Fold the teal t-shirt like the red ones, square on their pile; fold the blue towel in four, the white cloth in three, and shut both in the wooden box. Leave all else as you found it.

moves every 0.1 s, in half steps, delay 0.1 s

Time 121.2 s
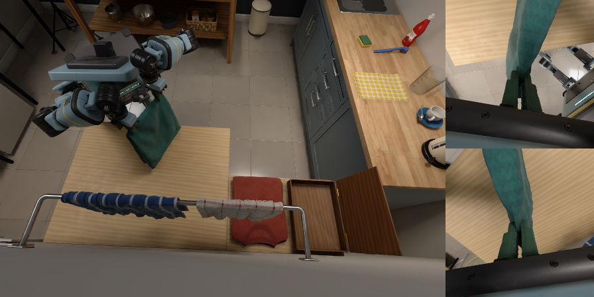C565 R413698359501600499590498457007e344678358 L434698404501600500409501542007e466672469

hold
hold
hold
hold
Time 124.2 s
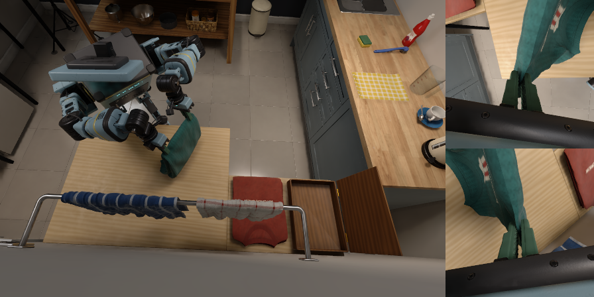C565 R449715342531594487585467460007e361689360 L470715387531594485415534540007e473681469

R517522492496500493500 L519522494496500493500
R509514495 L509514495499500496500
L503504497
hold
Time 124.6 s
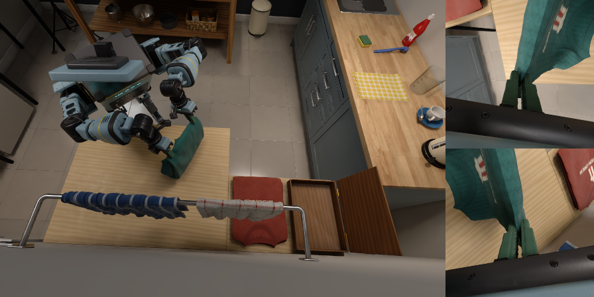C565 R453720340535592484584462461007e361691359 L474719386535592483417539539007e475683469

R500498500
hold
hold
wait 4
R507508496499500496500 L506508497499500496500
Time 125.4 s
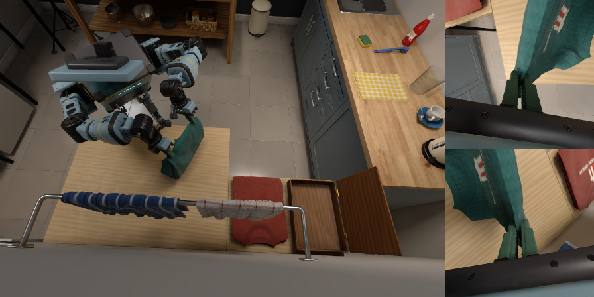C565 R453720340535592484584462461007e361691359 L474719386535592483417539539007e475683469

R513518494496500493500 L513518494496500493500
R519526491496500493500 L519526491496500493500
R522530488498500491500 L522530491496500493500
R525532488496500490500 L523532490496498490500e506508500
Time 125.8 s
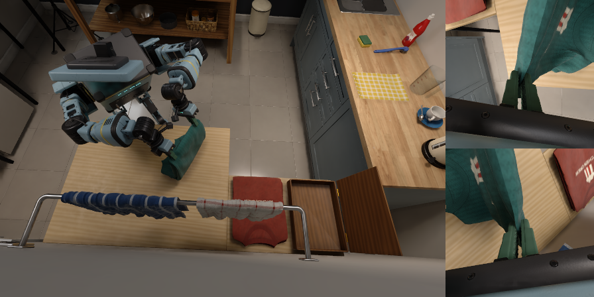C565 R456724339539590482582457462007e361693358 L477724384539590481418543538007e476684469

R525532488495500488500 L525534488495498488500e506508500
R525536488495500488500 L525536488495500488500e507512499
R528538486495500488500 L527540489495500488500e510518499
R530540486494500487500 L529542487495500488500e509518498
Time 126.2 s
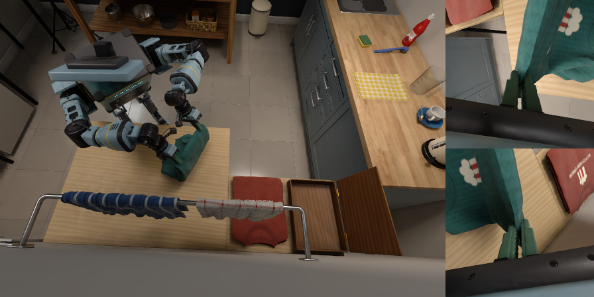C565 R461731336546587479578450463007e361698356 L483731382546586479422551536007e477687469

R530542486494500487500 L530544486495500488500e507518496
R530544486495500488500 L530544486495500488500
R530544486495500488500 L530546486495500488500
R530546486495500488500 L530546486493500490500
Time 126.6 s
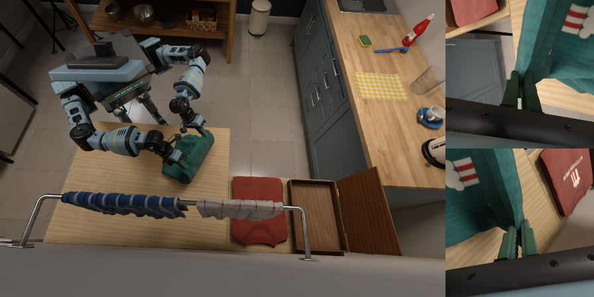C565 R468741333553581476574442465007e363704355 L489741379553581476426558534007e479691468

R530546486495500488500 L530546486495500491500
R530546486495500491500 L529546487496500490500
R530546486495500491500e518524508 L529548487496500490500
R530544486496500490500 L529546487496500490500
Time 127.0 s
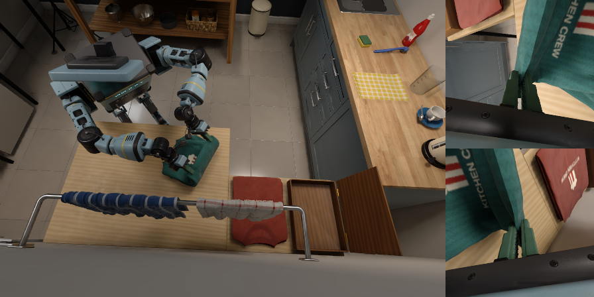C565 R475751330558577473569436468007e366711355 L496751376559576473431565532007e481697466

R529542487496500490500 L529542487495500491500
R526544487496500493500 L526542487496500493500e501520489
R525542488497500494500 L526542490497500494500e499518487
R523540490499500496500 L523540490499500496500
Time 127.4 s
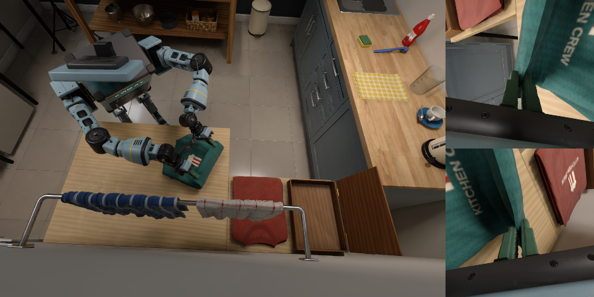C565 R480759327563573471566431469007e370717357 L501759373562573471434569530007e482702464

R522536488499500496500 L522538491499500496500
R522534491497500497500 L522534491499500496500
R519532491497500497500 L519532491497500497500
R516528494499502496500 L516528494497500497500
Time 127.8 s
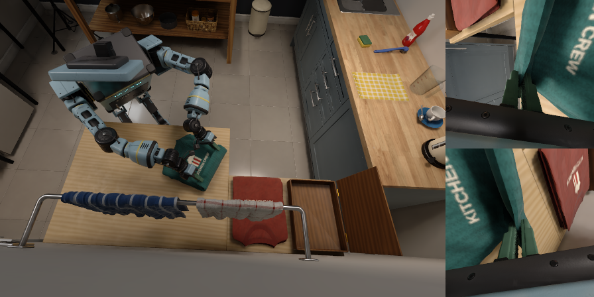C565 R485768325564571471564429470007e375724362 L506768371564571470436571530007e482707461

R513522494 L512524495
R507514496499500499500 L509512498
hold
L500500500
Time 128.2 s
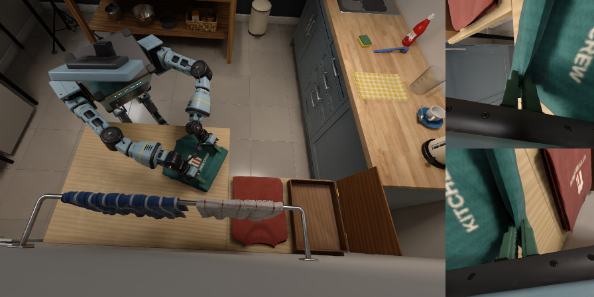C565 R487772324565569470563428471007e379728365 L509772370565569470437572529007e482711460

hold
hold
hold
R504498499500500500509 L504500499501500499509
R507496496500500500521 L506498497501500499521
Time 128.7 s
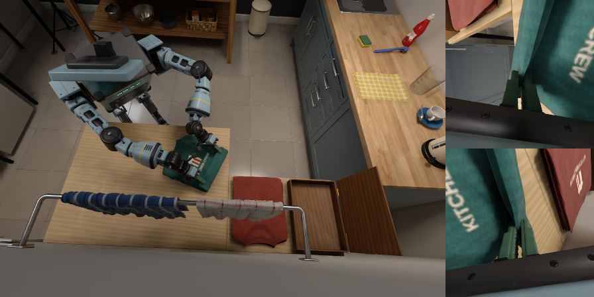C565 R487772324566569470563428471007e379728365 L509772370565569470437572529007e482711460

R510494496 L507496496500500497500
R509492495497500497505 L509492495497500497509
R510494496 L512492495496500496500
R509496495499500496500 L510494496
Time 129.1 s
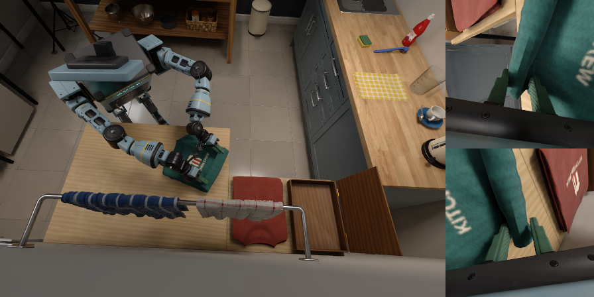C565 R489771323566568469562427472032e381728368 L511771369567568469438573529032e481711459

R507498499 L506498497500500497500
hold
hold
hold
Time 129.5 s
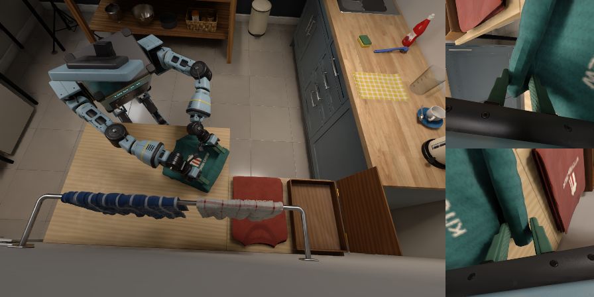C565 R490770322567567469561426472032e383729370 L512771368568567469440575528032e481711459

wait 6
B501500500
B502501500
hold
B501501500
B502501500
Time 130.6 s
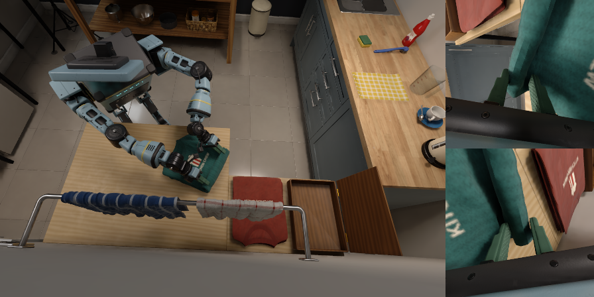C565 R491771322567567469561426472032e383729370 L512771368568567469440575528032e482711459

hold
B503501500
B503501500
B503501500
